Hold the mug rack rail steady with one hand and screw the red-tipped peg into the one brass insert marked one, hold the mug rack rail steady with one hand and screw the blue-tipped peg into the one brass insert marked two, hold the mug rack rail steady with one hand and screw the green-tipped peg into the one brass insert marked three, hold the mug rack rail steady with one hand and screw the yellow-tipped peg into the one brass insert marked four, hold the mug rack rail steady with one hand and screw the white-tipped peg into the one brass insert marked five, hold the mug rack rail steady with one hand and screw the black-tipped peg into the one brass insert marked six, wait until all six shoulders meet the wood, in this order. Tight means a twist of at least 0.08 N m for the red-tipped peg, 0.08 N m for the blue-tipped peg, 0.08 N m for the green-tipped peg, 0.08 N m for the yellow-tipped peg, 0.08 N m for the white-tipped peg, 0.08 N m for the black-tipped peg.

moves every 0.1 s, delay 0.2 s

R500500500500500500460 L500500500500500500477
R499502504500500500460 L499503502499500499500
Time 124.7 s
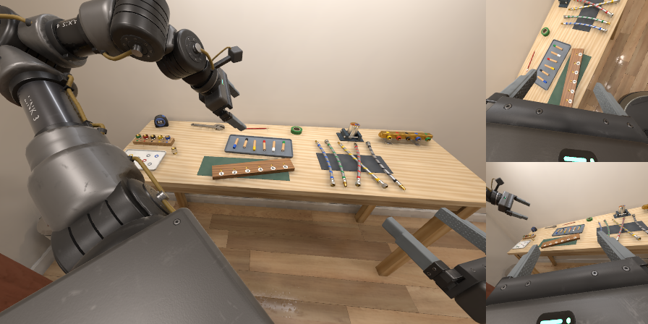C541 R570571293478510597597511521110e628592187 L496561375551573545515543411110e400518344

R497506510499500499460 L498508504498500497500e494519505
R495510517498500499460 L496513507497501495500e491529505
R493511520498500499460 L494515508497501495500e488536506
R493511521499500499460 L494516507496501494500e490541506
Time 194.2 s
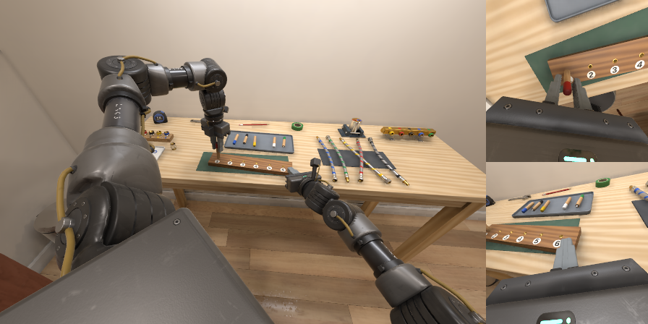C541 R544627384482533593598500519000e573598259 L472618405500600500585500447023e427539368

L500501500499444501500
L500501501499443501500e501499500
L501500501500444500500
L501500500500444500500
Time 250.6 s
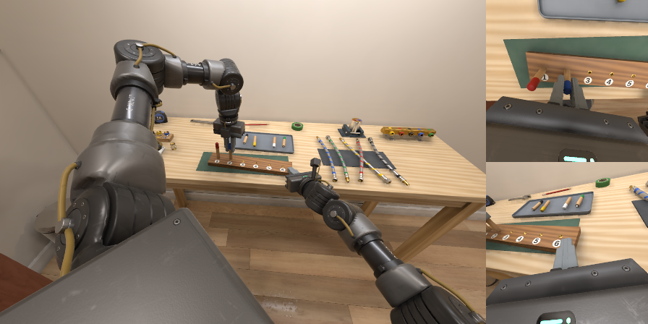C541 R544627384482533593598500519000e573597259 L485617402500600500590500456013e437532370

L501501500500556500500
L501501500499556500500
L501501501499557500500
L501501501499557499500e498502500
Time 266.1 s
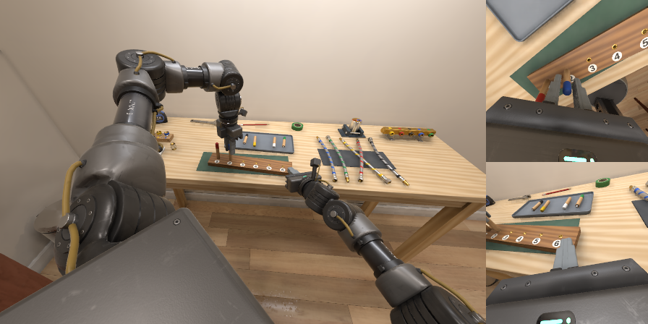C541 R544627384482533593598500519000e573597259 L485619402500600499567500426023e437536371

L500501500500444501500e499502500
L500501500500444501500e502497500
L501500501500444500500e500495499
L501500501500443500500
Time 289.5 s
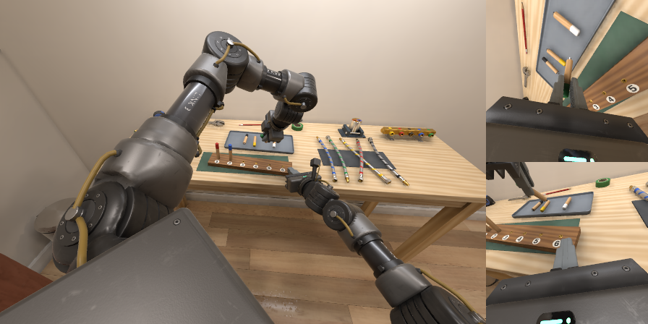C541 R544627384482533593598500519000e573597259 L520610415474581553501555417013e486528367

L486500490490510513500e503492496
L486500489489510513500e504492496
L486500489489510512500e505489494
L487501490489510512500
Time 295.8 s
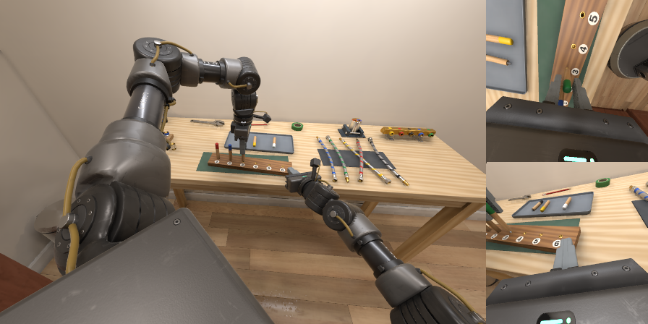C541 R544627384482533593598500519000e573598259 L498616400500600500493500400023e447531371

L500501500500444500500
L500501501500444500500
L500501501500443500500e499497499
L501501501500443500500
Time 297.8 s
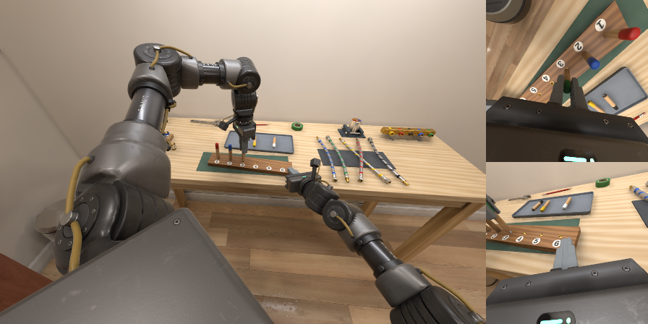C541 R544627384482533593598500519000e573598259 L499616400500600500470500595013e447533372

L500501501500554500495
L500501501500553500504
L500501501500553500500
L500501501500553500500
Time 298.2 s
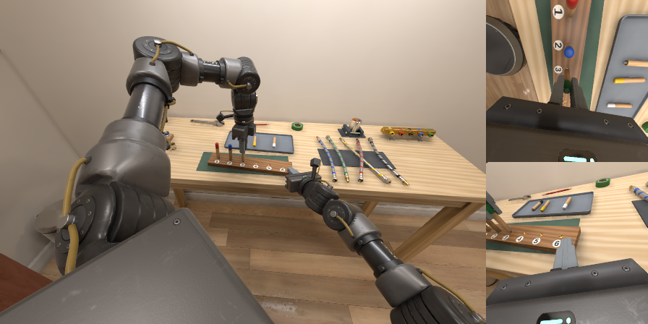C541 R544627384482533593598500519000e573598259 L499616400500600500537500593013e447530371

L500501501500553500500
L500501501500554500500
L500501501500554500500
L500501501500554500500e499503501
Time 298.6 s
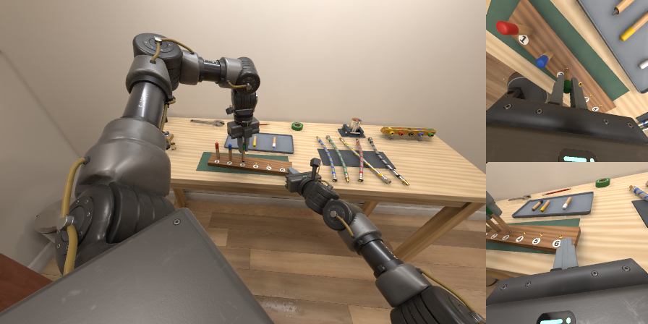C541 R544627384482533593598500519000e573597259 L499616400500600500595500531013e448529371

L500501501500554500500
L500501501500553500500
L500501501500554500500e500501500
L500501501500553500500
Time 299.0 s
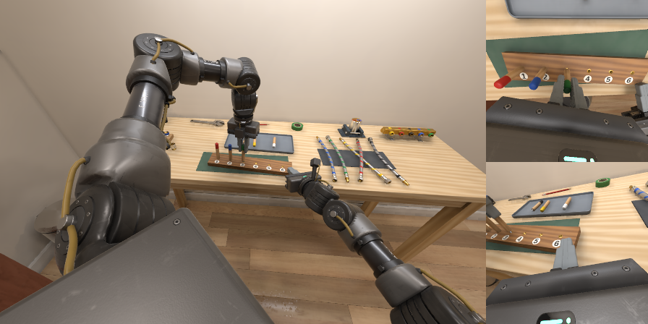C541 R544627384482533593598500519000e573597259 L499616400500600500589500454013e448529371

L500501501500554500500
L500501501500554500500e500502501
L500501501500553500500
L500501501500553500500
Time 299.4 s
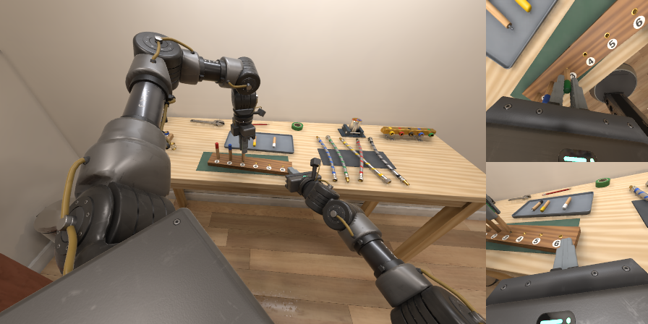C541 R544627384482533593598500519000e573597259 L499616400500600500529500404013e448528371

L500501501500554500500
L500501501500554500500e499501500
L500501501500554500500
L500501501500549500500
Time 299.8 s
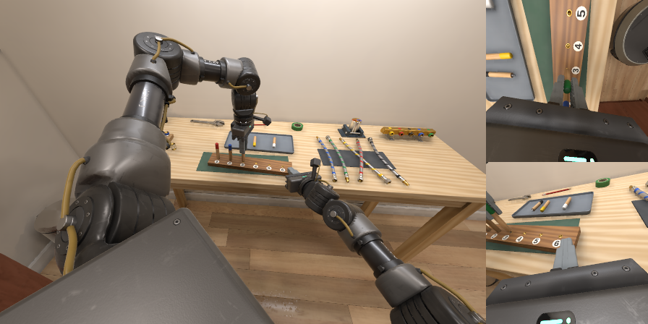C541 R544627384482533593598500519000e573598259 L499616400500600500462500408013e448528371

L500501501500531500500
L500501501500512500500
hold
hold
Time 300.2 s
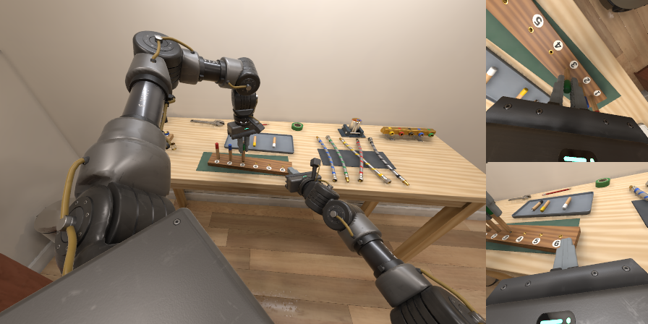C541 R544627384482533593598500519000e573597259 L499616400500600500409500460013e448528371

L500501501500499500514
L500501501500495500510
L500501501500476500500
L501501501500456500500
L501501501500446500500
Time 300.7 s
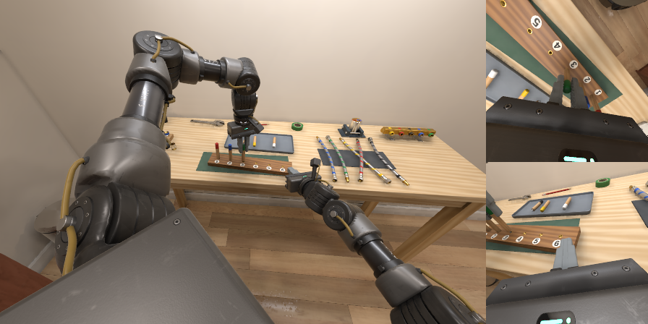C541 R544627384482533593598500519000e573597259 L498616400500600500409500459021e448528371

L500501501500444500500
L500501501500443500500e499504501
L501501500500444500500
L501500500500444500500
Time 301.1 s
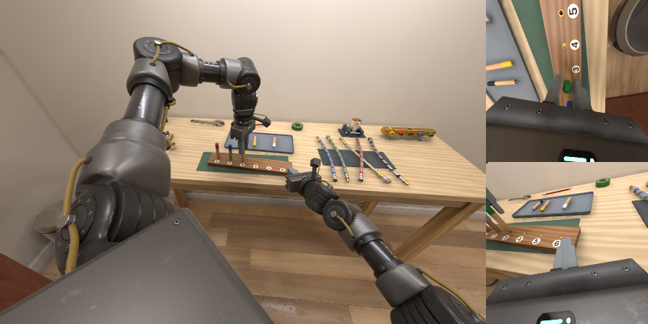C541 R544627384482533593598500519000e573597259 L499616400500600500459500409023e447531371

L500501501500443500500
L500501501500443500500
L500501501500445500500e500504501
L501501500500445500500e502498500
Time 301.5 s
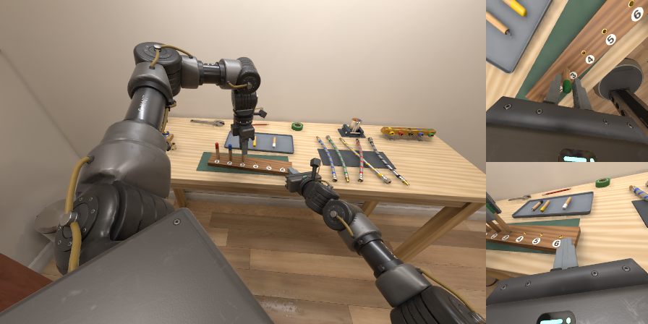C541 R544627384482533593598500519000e573597259 L499616400500600500540500408023e447533372

L501500500500443500500e501495499
L501500501500443500500
L500501501500444500500
L500501501500445500500e500500500
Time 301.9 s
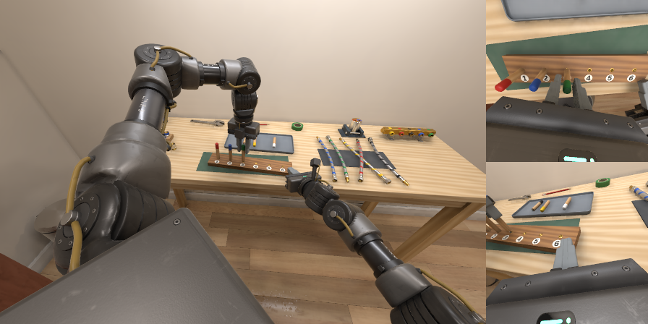C541 R544627384482533593598500519000e573597259 L499616400500600500595500468023e447534372

L500501501500445500500e501496499
L501500500500444500500
L501501500500443500500e499501500
L500501501500444500500e501498500
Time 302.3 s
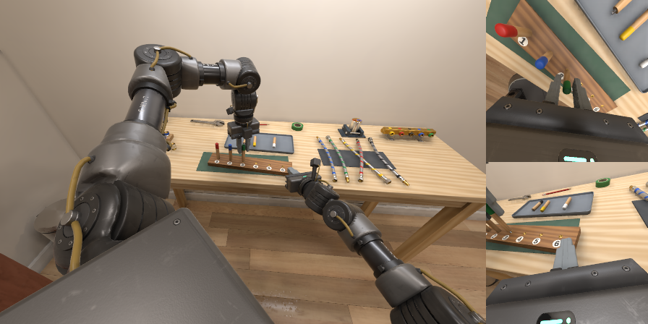C541 R544627384482533593598500519000e573597259 L499616400500600500588500547023e447534372

L500501501500444500500
L501501500500444500500e499501500
L500501501500443500500e501500500
L501500501500444500500e501496499
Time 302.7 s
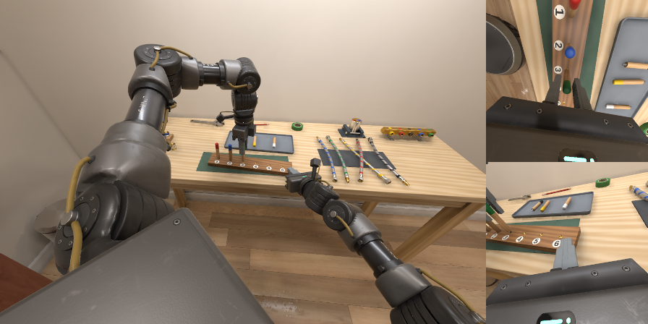C541 R544627384482533593598500519000e573597259 L499616400500600500535500594023e447534372

L500501501500444500500
L501501501500444499500
L500501501500444499500e499500500
L500501501499444500500
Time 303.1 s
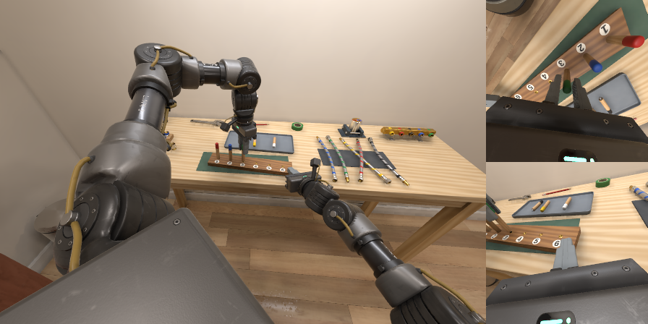C541 R544627384482533593598500519000e573597259 L499616400500600501445499583023e447534372

L501500500499448500493e501499500
L500501500500466500500
L500500501500491500500
L500501501500520500500
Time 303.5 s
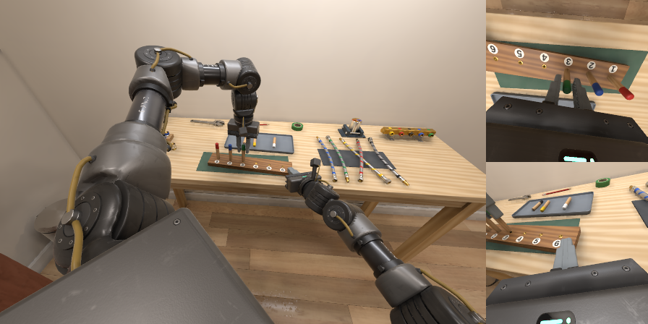C541 R544627384482533593598500519000e573598259 L499616400500600500401500517023e447535372

L501501501500543500494
L501501500500555500500e502494499
L500501500500556500495
L500501500500557500500
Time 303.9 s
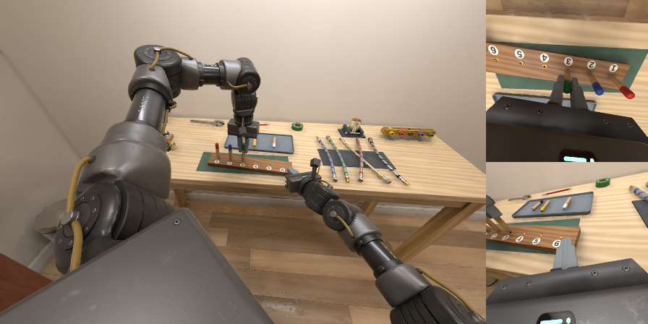C541 R544627384482533593598500519000e573598259 L499616400500600500407500537013e447534372

L500501501500556500495e503492498
L500501501500557501504
L500501501500556500500
L500501501500556500500
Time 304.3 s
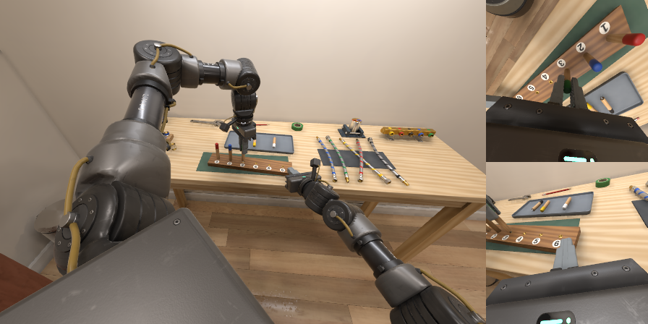C541 R544627384482533593598500519000e573598259 L499617400500600500456500590013e447531371

L500501501500556500500
L500501501500557500500
L500501501500556500500
L500501501500556500500e499503501
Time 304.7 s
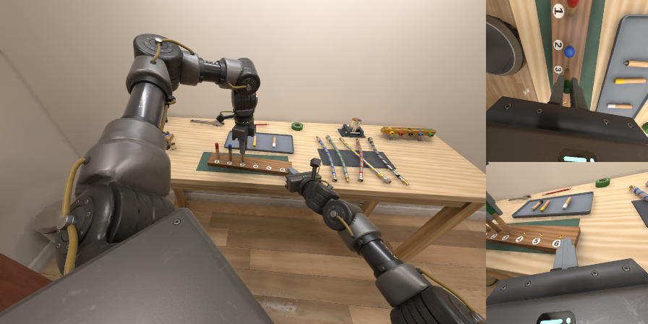C541 R544627384482533593598500519000e573597259 L499616400500600500546500589013e448529371

L500501502500556500500
L500501502500557500500
L500501501500556500500e500500500
L500501501500557500500
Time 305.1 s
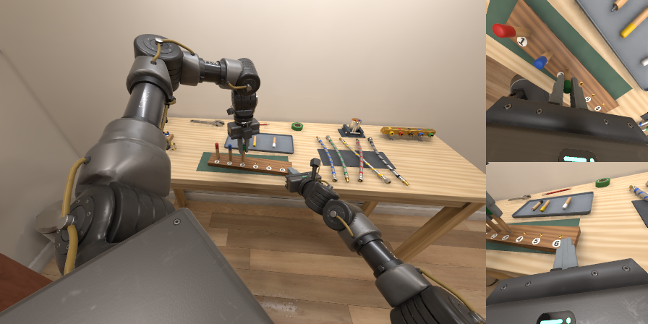C541 R544627384482533593598500519000e573597259 L499616399500600500593500536013e448529371

L500501501500556500500
L500501501500556500500e499501500
L501501501500557500500
L501501501500557500500
